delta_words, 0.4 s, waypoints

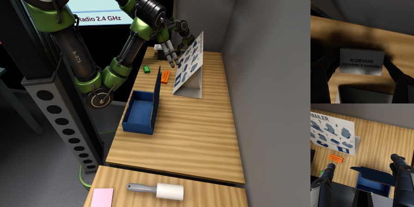R 69 419 688, 42 91 7, 17 0 -99, 126, tips 0 -75 146, 12 74 147, -12 74 147. L 243 731 1215, 1 98 17, 100 0 -7, 100, tips 0 60 146, 12 -57 147, -12 -58 147. Base. Camera 750, 0 73 68, 100 0 0

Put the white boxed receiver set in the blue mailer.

R right 0t500500500i500500500m500500500 L right 0 close 16t500490500i500509500m500509500 B500500500
